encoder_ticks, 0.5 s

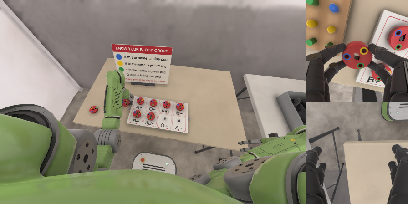R joints 60 -28 82 54 128 138 -22, 270 -527 110, 0 0 -100, 1 100 0, 126, tips 18 -74 147, 18 74 147, -18 74 147, -18 -74 147. L joints 10 -23 70 59 131 133 -135, 461 267 72, 1 1 -100, 25 -97 0, 39, tips 19 27 145, 18 -27 146, -18 -28 146, -18 28 145. Torso joints 735. Base. Camera 97 10 765, 49 8 -87, 16 -99 0
2731,1733,2976,2662,3499,3619,1794,126,18,-74,147,18,74,147,-18,74,147,-18,-74,147,2164,1784,2842,2717,3538,3557,515,39,19,27,145,18,-27,146,-18,-28,146,-18,28,145,735,0,0,2048

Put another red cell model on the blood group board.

2732,1733,2976,2662,3499,3619,1794,126,18,-74,147,18,74,147,-18,74,147,-18,-74,147,1913,1709,2878,2770,3520,3592,532,24,18,1,135,18,11,129,-18,11,128,-18,-11,128,735,0,0,2048
